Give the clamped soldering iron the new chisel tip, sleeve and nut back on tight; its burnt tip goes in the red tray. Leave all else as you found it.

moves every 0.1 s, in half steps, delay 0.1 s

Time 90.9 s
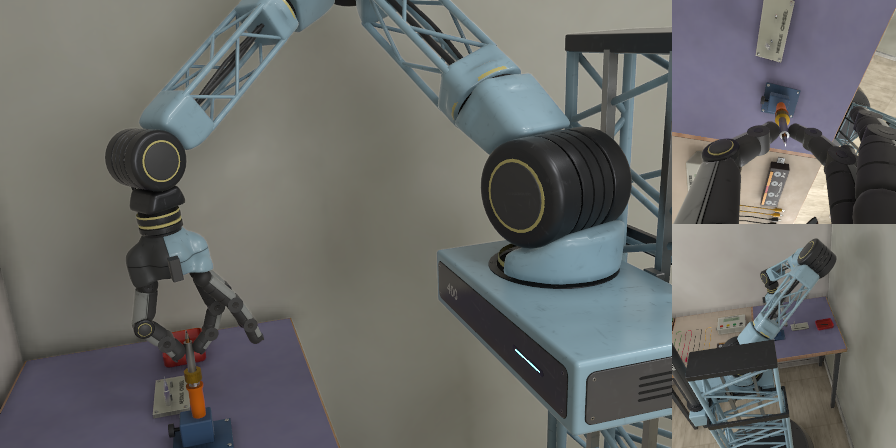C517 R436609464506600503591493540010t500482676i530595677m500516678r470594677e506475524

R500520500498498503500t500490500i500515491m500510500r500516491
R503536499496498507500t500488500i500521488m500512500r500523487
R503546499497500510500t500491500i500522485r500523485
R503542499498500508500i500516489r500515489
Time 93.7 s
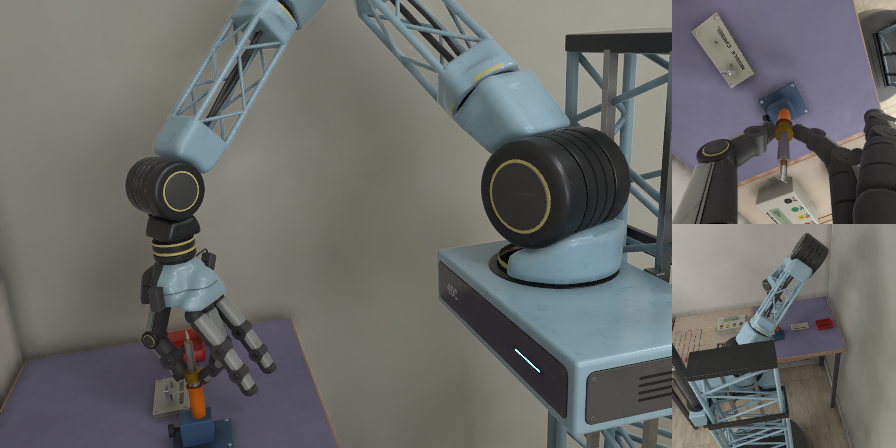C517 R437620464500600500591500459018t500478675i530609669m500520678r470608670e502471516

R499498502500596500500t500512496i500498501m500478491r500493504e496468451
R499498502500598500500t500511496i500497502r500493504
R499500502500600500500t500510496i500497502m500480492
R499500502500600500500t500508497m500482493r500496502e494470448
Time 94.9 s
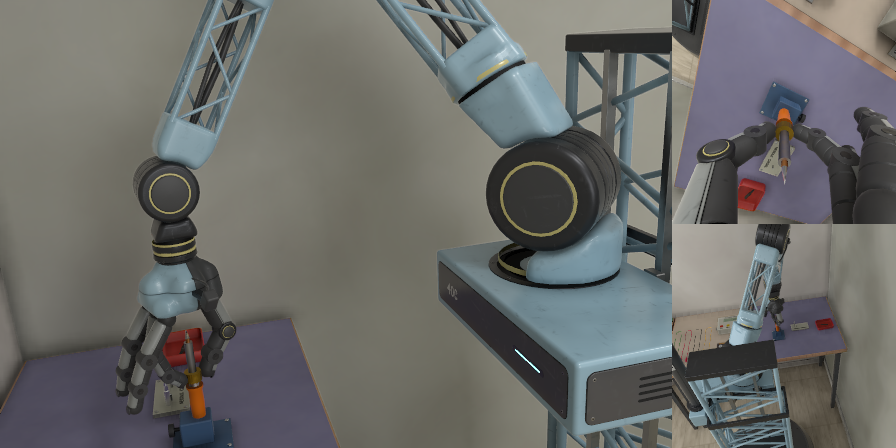C517 R437620464500600500413500450019t500478675i530598675m500520678r470595676e498454483

R503500502500610500500
R503500502501610498500i500498501m500484494
R503500502499612497500
R503500499500612500500
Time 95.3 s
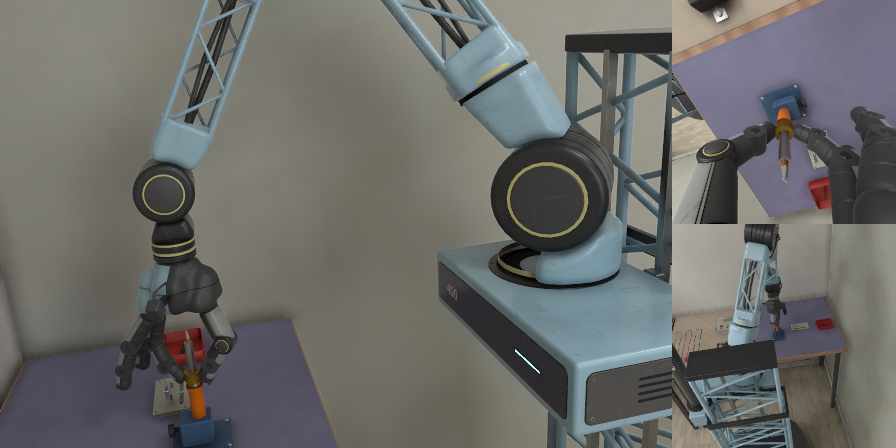C517 R436620464500600500404500527019t500478675i530595676m500520678r470595676e497452472

R503500499500612500500
R503500499501612498500e492496454
R503500499499614497500
R503500499499614497500
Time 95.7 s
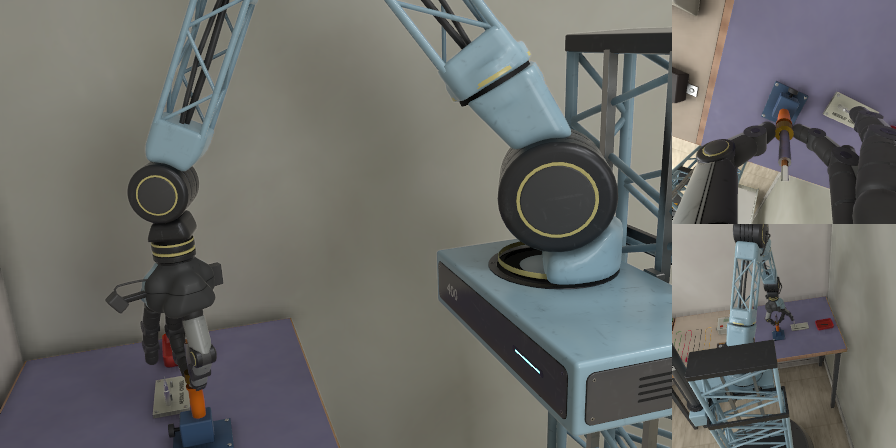C517 R436620464500600500453500588019t500478675i530594676m500520678r470595676e495451462

R504500498500614500500
R502500497500614500500
R502500497501614498500
R502500497501612498500m500483493
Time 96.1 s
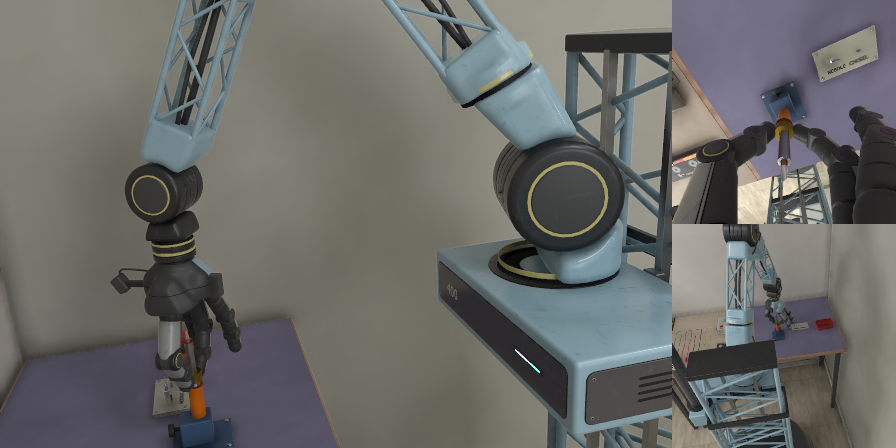C517 R436619464500600500533500594019t500478675i530594676m500520678r470595676e494450452

R501500498501612498500e492504454
R501500498500612500500
R499500497500612500500
R499500497500612500500t500509497m500482493
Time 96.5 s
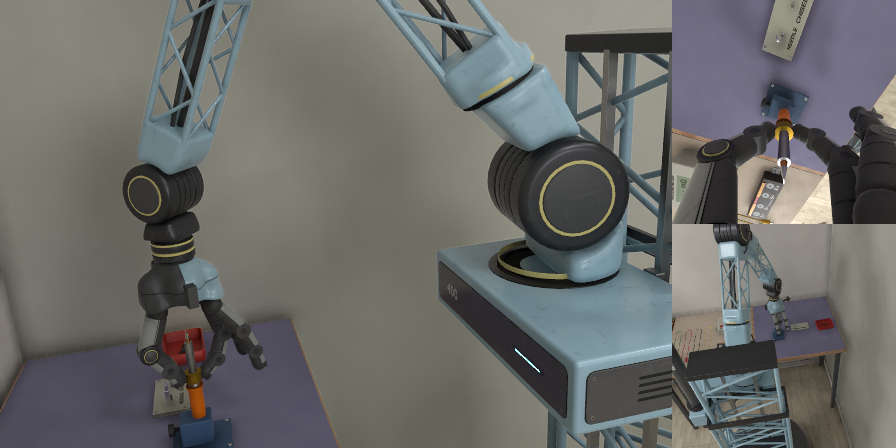C517 R436619465500600500591500541019t500478675i530594676m500520678r470595676e492451443

R499500497500610500500t500510497m500481493
R498500499500600500500t500506498m500488496
R498500499501576498500t500501500m500498500e490516443
R498500499499548497500t500499500m500501500e489516447
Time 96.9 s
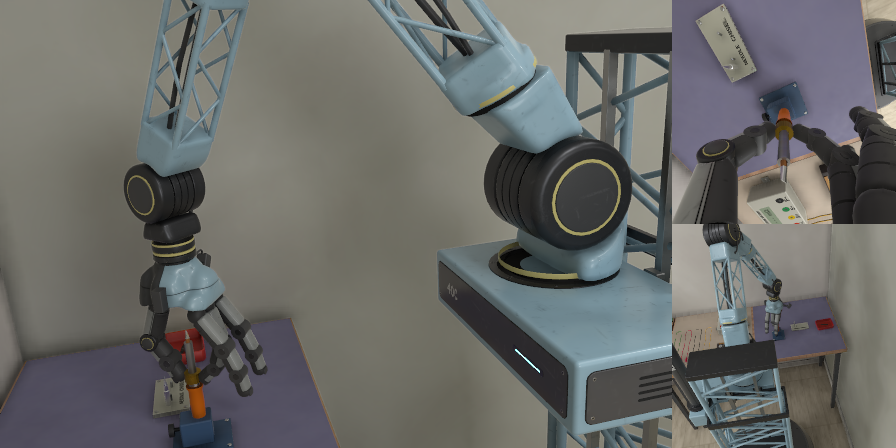C517 R436619465500600500595500468019t500478675i530594676m500520678r470595676e491453432

R499500497500522500500
Rt500499499m500500499
Rt500499500m500500499
R500502500t500496500m500503500
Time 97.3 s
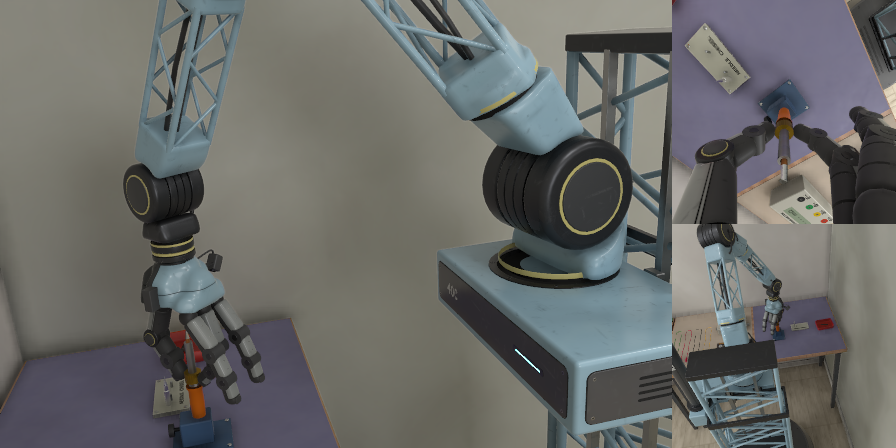C517 R436619464500600500589500454023t500476675i530594676m500522678r470595676e490455425

Rm500503500
Rt500498500
Rt500499500i500514493m500502500r500514493
Ri500520489r500517491
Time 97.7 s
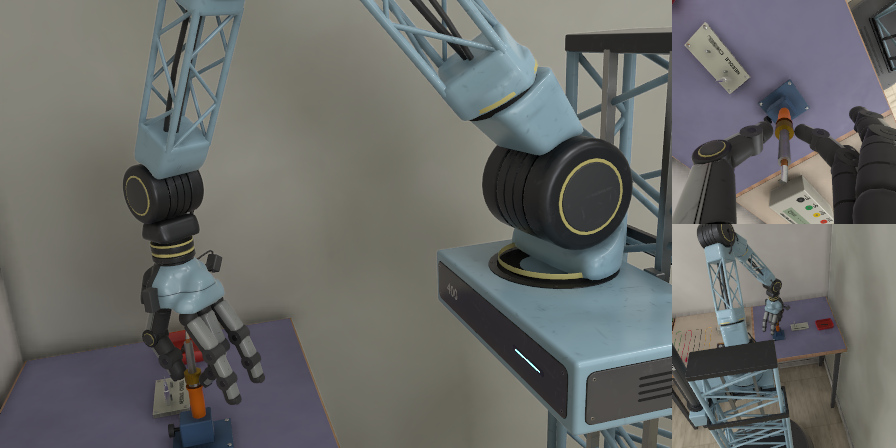C517 R436619464500600500589500455028t500473675i530594676m500525678r470595676e489455425

Rt500499500i500523485r500517490
Ri500515489r500516489
Ri500511491r500514490
Ri500507494r500510492
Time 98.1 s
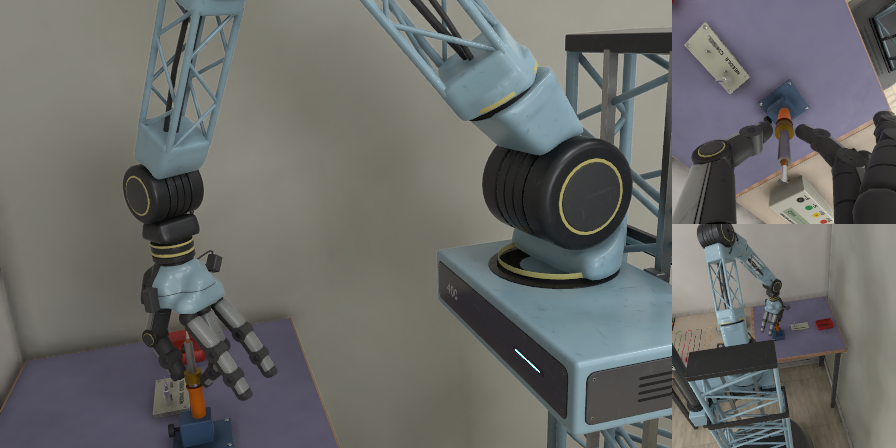C517 R436619464500600500589500455030t500472675i530618662m500526678r470617664e489455425

R500500500500482500500i500505496r500505496e496504491
R500500500500458500500r500503497e497502494
R500500500500428500500
R502500501500406500500r500502498
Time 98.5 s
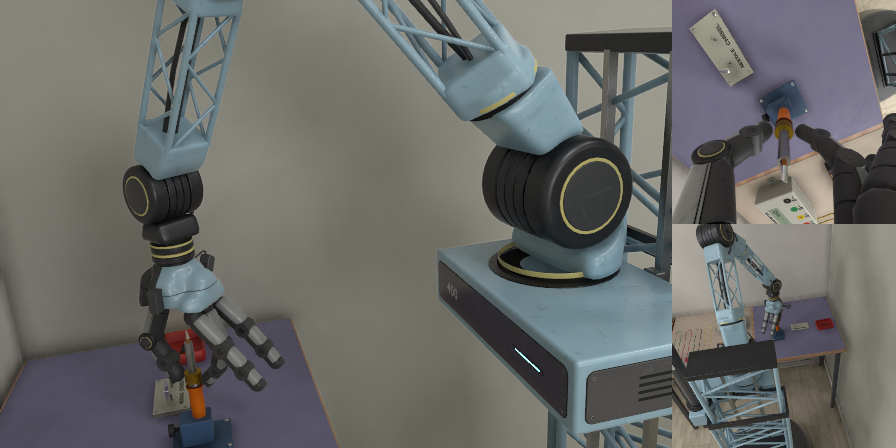C517 R436620464500600500596500473030t500472675i530624657m500526678r470624658e489456424

R502500501500392500500
R501500498499388502500
R501498498499386502500
R502498501500386500500
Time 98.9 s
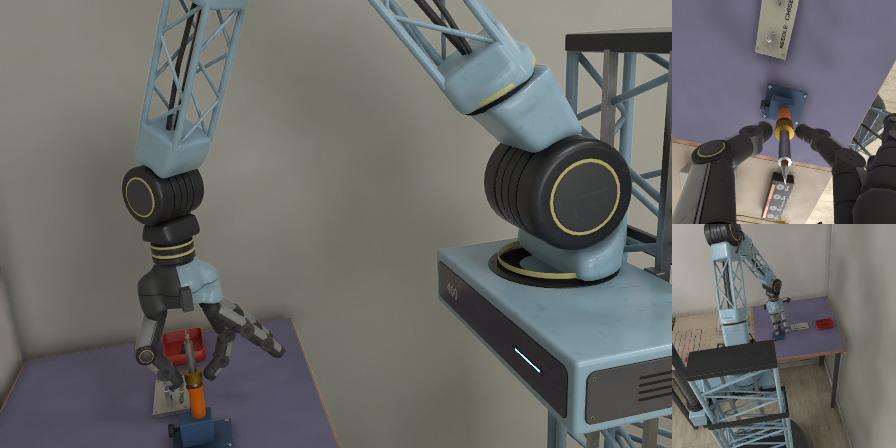C517 R436620464500600500588500548030t500472675i530624657m500526678r470625657e490453433

R500500500500386500500
R500500500500386500500
R502500501499386502500e511494560
R502500501497384501500
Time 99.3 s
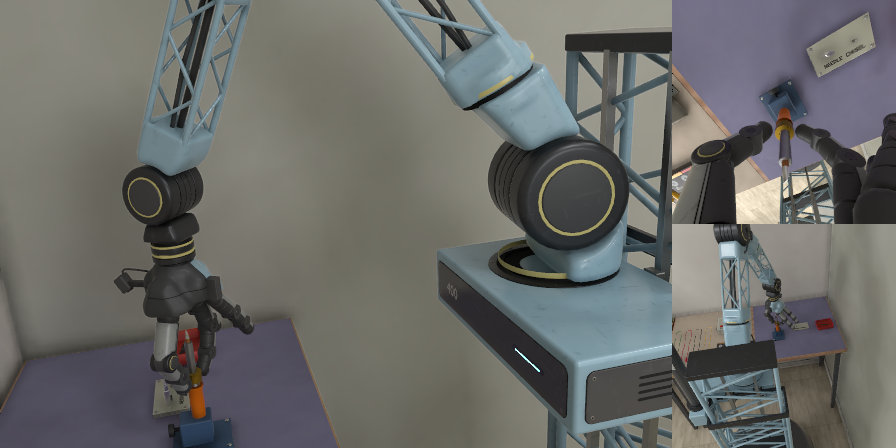C517 R436620464500600501523499597030t500472675i530624657m500526678r470625656e492451443

R502500501498384499500
R502498501500386500500
R501498498500386500500
R502500501500386500500
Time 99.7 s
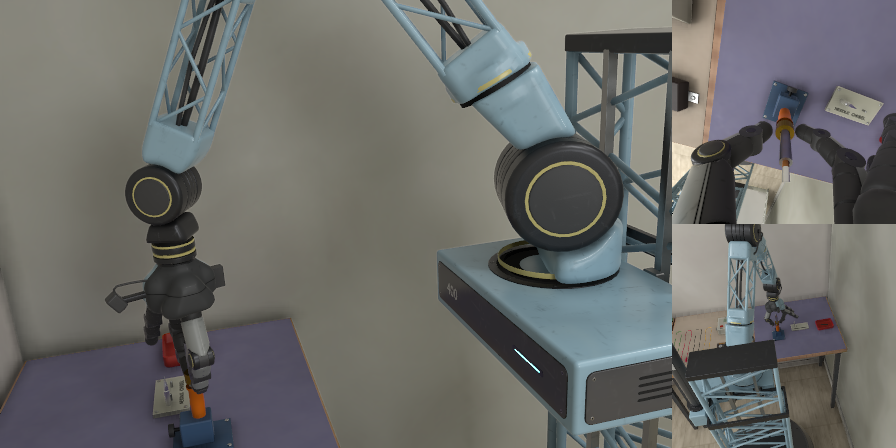C517 R437620464500600500443500582030t500472675i530624657m500526678r470625656e494450454

R501500503500384500500
R501500503499386502500e508504561
R499500502500386500500
R499500502500386500500
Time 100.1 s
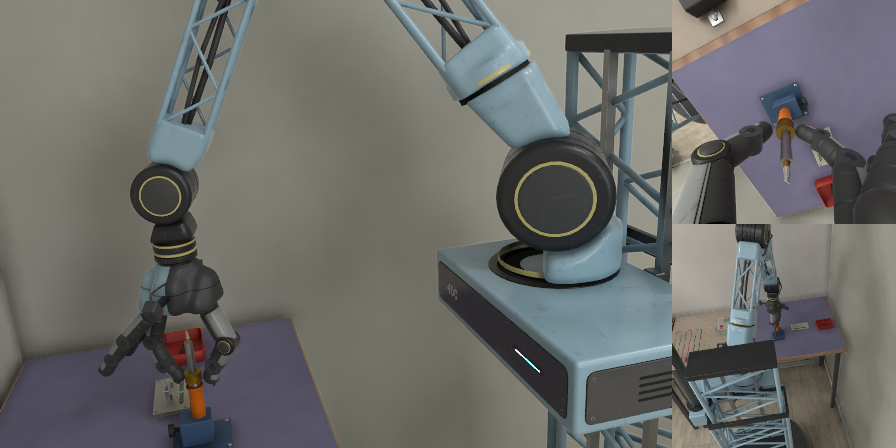C517 R437620464500600500401500513030t500472675i530624657m500526678r470625656e495451465

R500500500498388499500
R502500501498390499500
R501500503500390500500
R497500501500390500500e508516558
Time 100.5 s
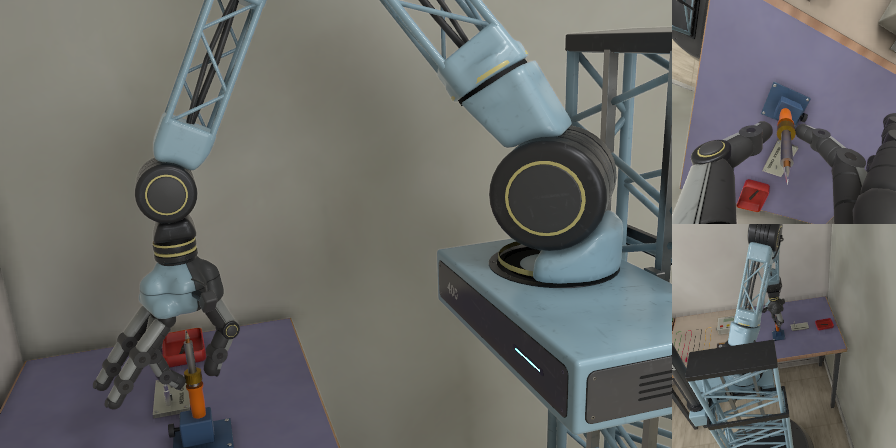C517 R437620465500600500422500437030t500472675i530624657m500526678r470625656e497452476

R498500499500390500500
R499502502500392500500
R500500500500394500500
R500500500500394500500
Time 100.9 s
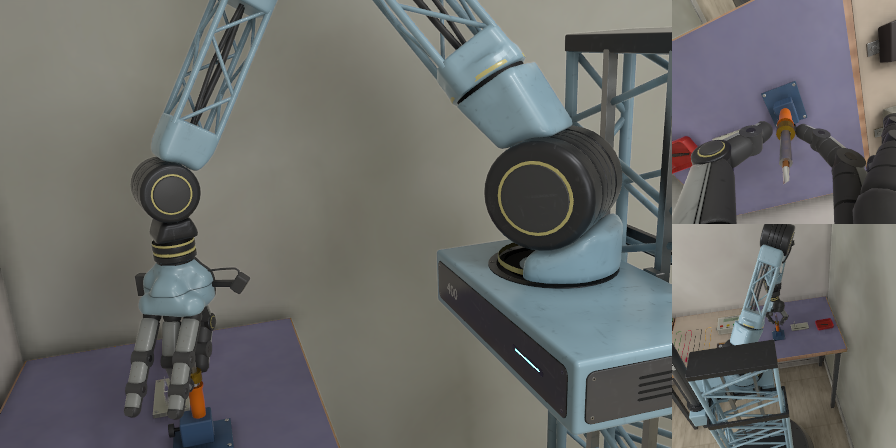C517 R437620464500600500491500400030t500472675i530624657m500526678r470625656e498455487

R499500502500396500500e508524561
R498500499500398500500
R498500499500398500500
R498500499500398500500
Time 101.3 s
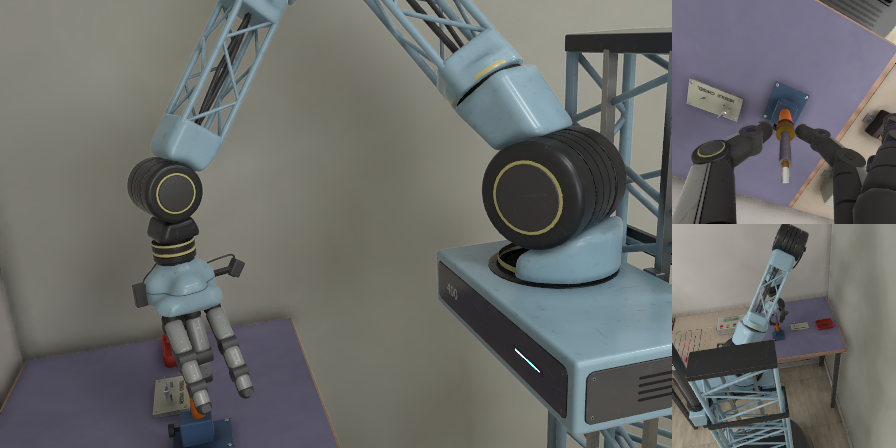C517 R437620464500600500561500421030t500472675i530624657m500526678r470625656e500460499

R500500500500400500500
R500500500500402500500e508534558
R501500498500408500500e509544568
R500500500500414500500
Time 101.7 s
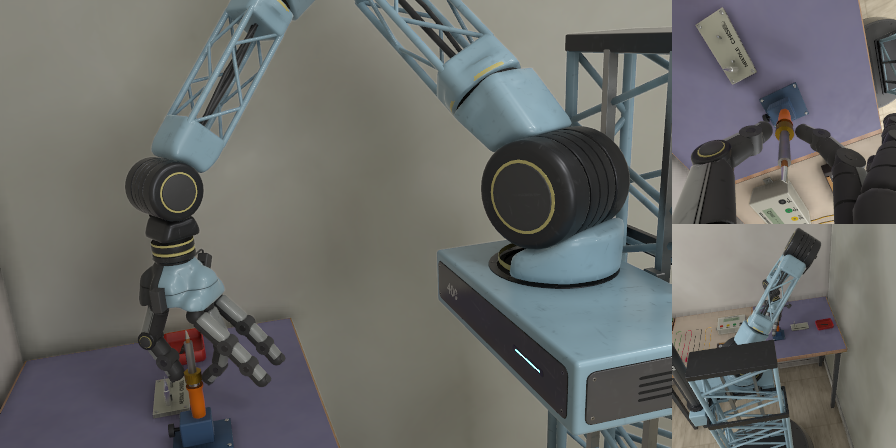C517 R437620464500600500598500482030t500472675i530624657m500526678r470625656e501466510

R500502500500414500500
R501500498500410500500e506536545
R503500499500420500500t500502500m500497500
R502500501500440500500t500504500m500495500
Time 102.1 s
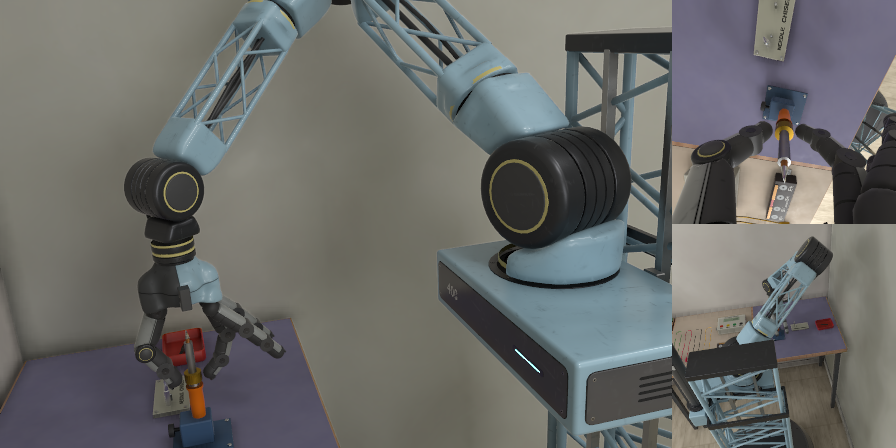C517 R437620464501600500590499543030t500472675i530624657m500526678r470625656e502475521

R499500497500464500500
Rt500504500m500496500
Rm500495499r500499501
Rt500512496i500495504m500480492r500494505
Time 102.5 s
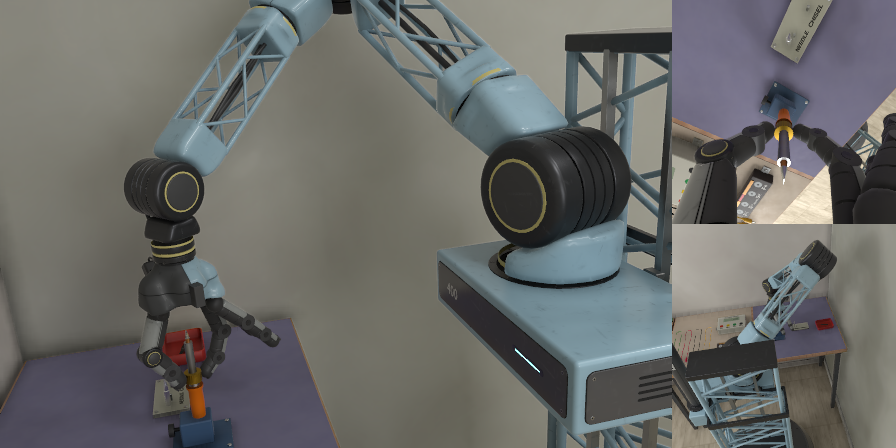C517 R437620464501600500578500562022t500476675i530624657m500521678r470625656e503478525

R500500500t500522491i500493506m500467484r500493506
R500500500499510502500t500520491i500492506r500493506
R500500500499526502500t500518493i500492506m500472487r500492506e501492491
R500500500500550500500t500516494i500492506m500474489r500492506
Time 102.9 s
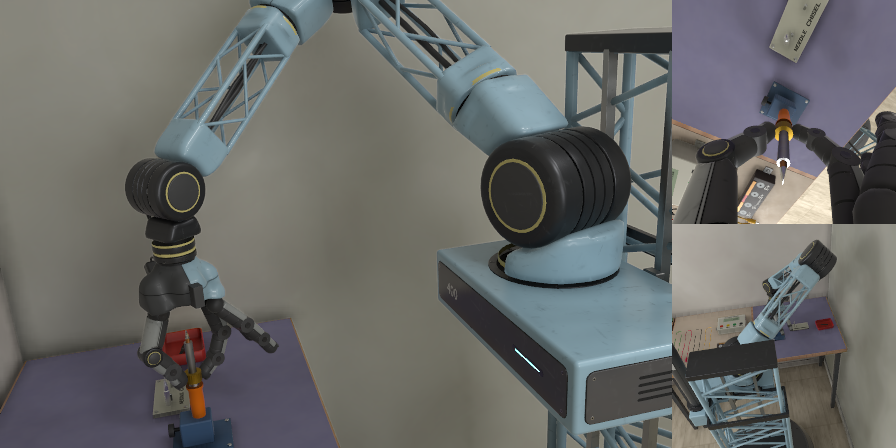C517 R437620464500600500581500558018t500478675i530617663m500519677r470618663e503478524

R500500500500576500500t500515495i500492505m500476490r500492506
R500498500500592500500t500514495i500492505m500477491r500492505e497466459
R499500502500598500500i500492505m500478491r500492505
R499500502500598500500t500513495i500492505m500479491r500492505
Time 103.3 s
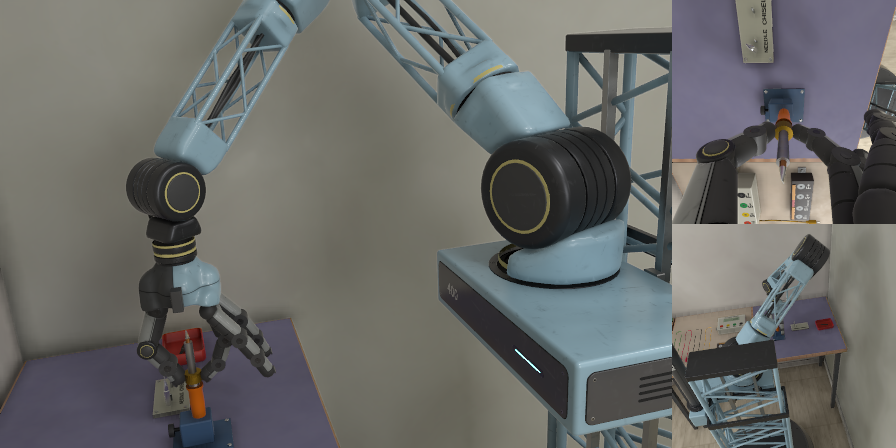C517 R437620464500600500600500507018t500478675i530608669m500519677r470608670e502472518

R499498502500598500500t500512496i500492504m500480492r500492504
R499500502500600500500t500511496i500491504m500481493
R499500502500600500500i500493504r500496502e493470452
R499500502500598500500t500510496m500482493r500496502
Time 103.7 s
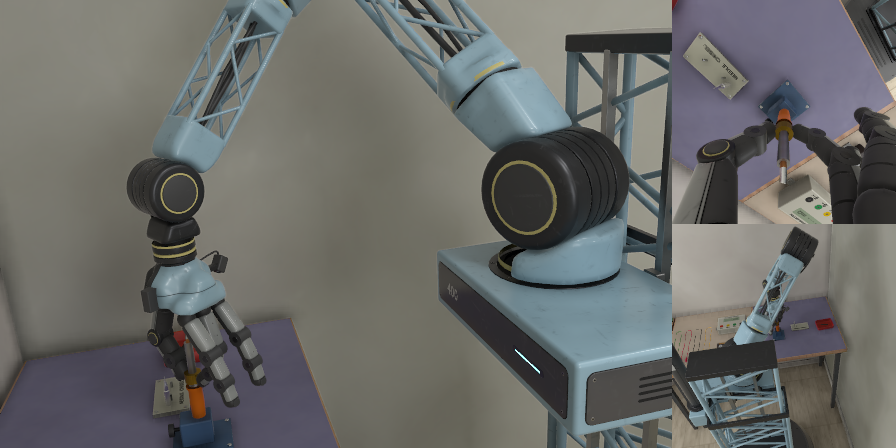C517 R437620464500600500580500440018t500478675i530598674m500520678r470599674e501465507

R501500503500598500500t500510497m500483494r500496502
R501500503500600500500t500509497
R501500503500602500500
R501500503500604500500t500508497m500484494
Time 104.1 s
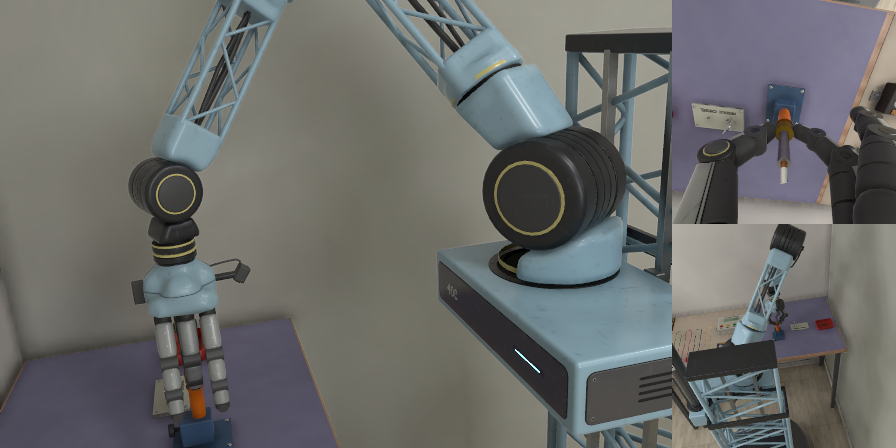C517 R437620464500600500520500402019t500478675i530595676m500520678r470596676e500459497

R501500503500604500500r500499500
R501500503500604500500t500507498m500485495
R501500503500606500500e493486452
R502500501501608498500
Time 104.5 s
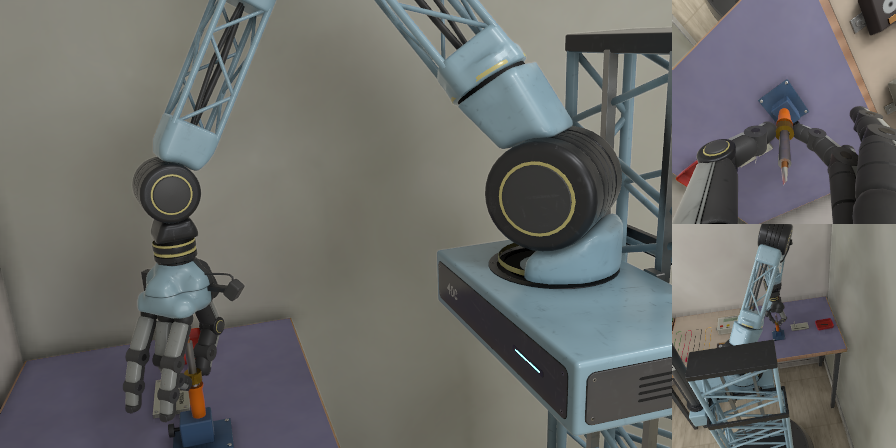C517 R437620464500600500448500415019t500478675i530595677m500521678r470594676e498455485

R502500501499608497500m500486495
R502500501500610500500t500506498m500487495
R503500502500612500500t500505498m500488496
R503500502501614498500m500489496
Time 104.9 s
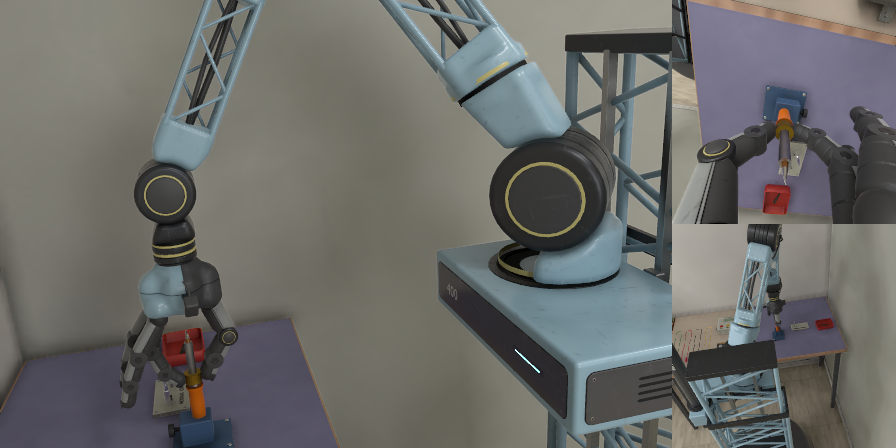C517 R437620464500600500403500477019t500478675i530595677m500521678r470594676e497452475

R502502501501616498500
R503502499500618500500m500488496
R503500499500618500500t500507497m500487495
R503500499499618497500t500508497m500484494e492498454
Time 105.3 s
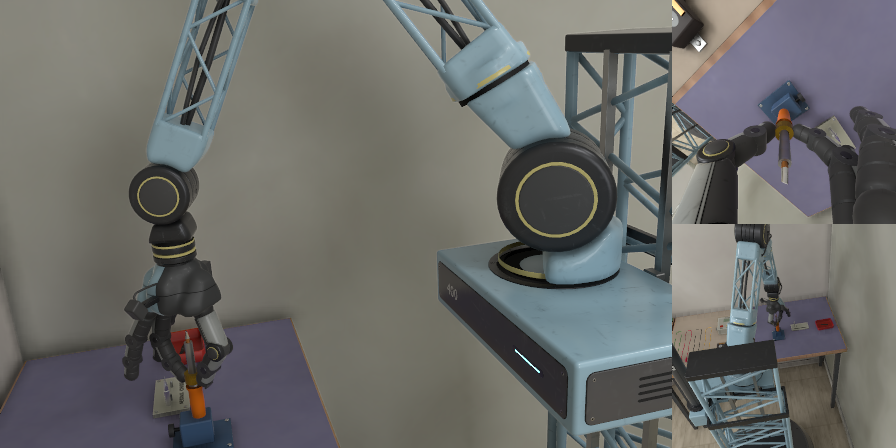C517 R436620464499600500418500557019t500478675i530595677m500520678r470594676e495451464

R503500499499618497500t500509497
R503500499501620498500t500510496m500482493
R503500499501618498500m500482493
R501500498500618500500
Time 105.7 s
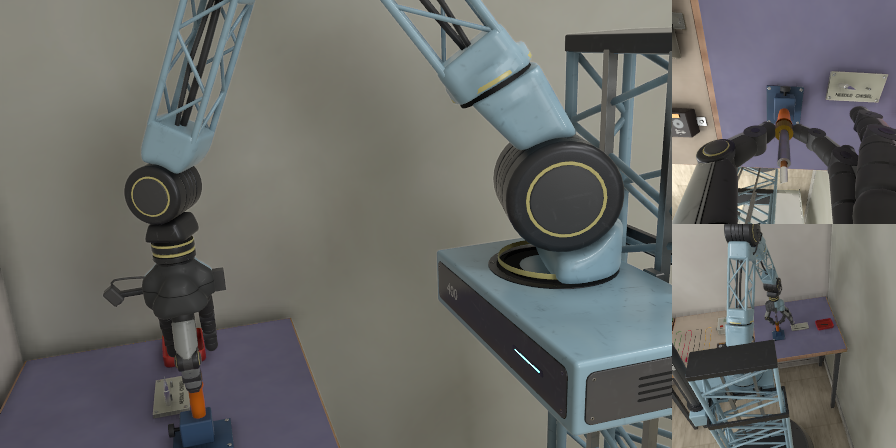C517 R436620464500600500490500599019t500478675i530595677m500520678r470594676e494451453

R501500498500618500500
R501500498501618498500e492506451
R501500498501616498500
R501500498501614498500t500511496m500481493
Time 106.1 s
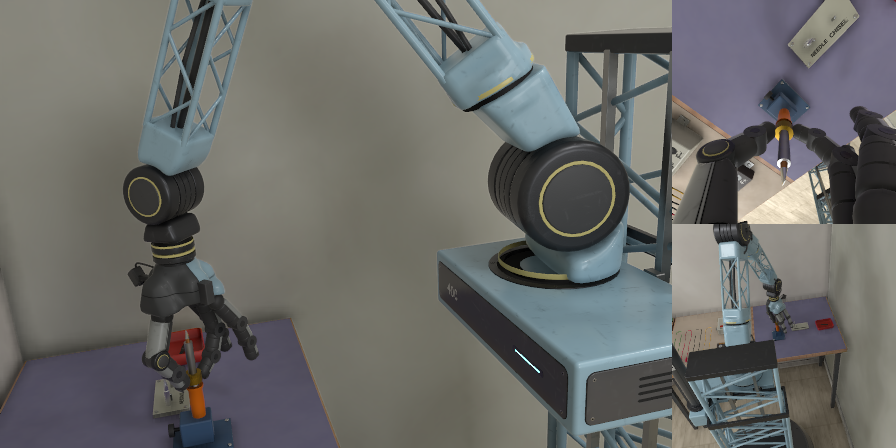C517 R436620465500600500568500573018t500478675i530595677m500520678r470594676e492452443

R501500498500614500500t500512496
R498500499500614500500m500481493
R500500500501614498500
R500502500501608498500t500509497m500484494
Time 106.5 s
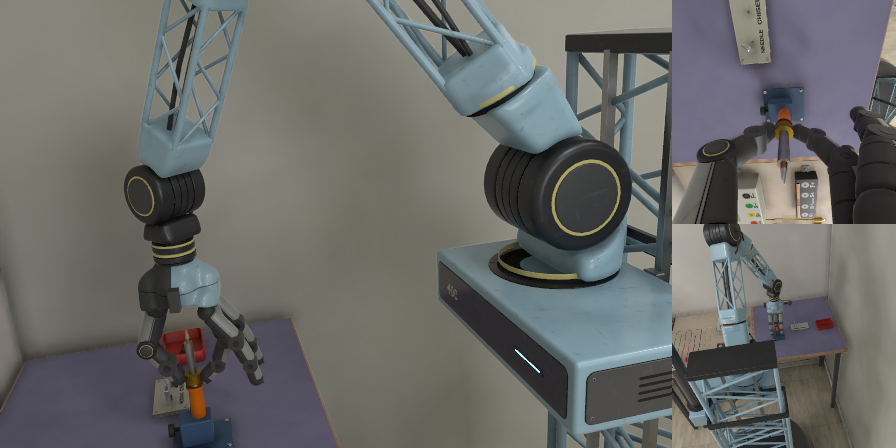C517 R436620465500600500600500500018t500478675i530595677m500520678r470594676e490454432

R500502500501586498500t500503499m500494498e490518443
R500500500500560500500t500499500m500501500e489522440
R500500500500532500500
R500502500t500499500
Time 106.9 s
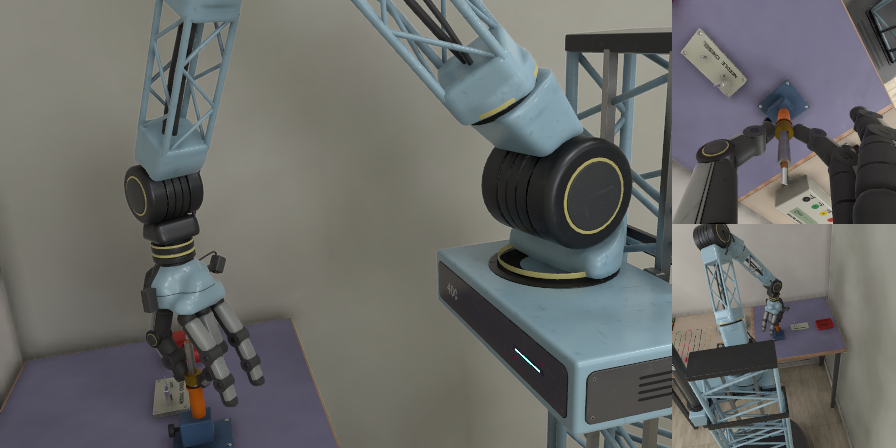C517 R436620465500600500584500446021t500477675i530595677m500521678r470594676e488458420

Rt500499500m500501500
Rt500497500m500502500
Rt500496500m500503500
Rt500497500
